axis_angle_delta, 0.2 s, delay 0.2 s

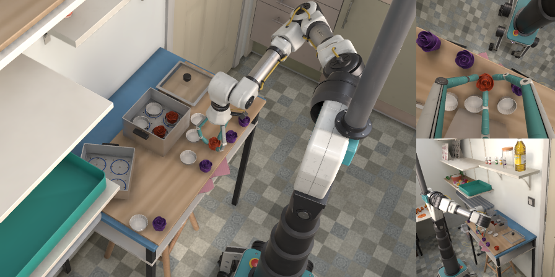R 365 -215 44, 0 0 -100, 25 97 0, 38, tips 0 -26 200, 21 12 200, -23 12 199. Base. Camera 53 949 1640, 17 -58 -79, -92 -38 8

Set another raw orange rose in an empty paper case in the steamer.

position: 5.1 -0.6 6.6; rotation: 0.01 0.00 1.00 13.3; gripper: 2.3; thumb: 0.0 0.4 -0.1; index: -0.5 -0.3 -0.1; middle: 0.5 -0.3 -0.1
base: 0.0 0.0 0.0
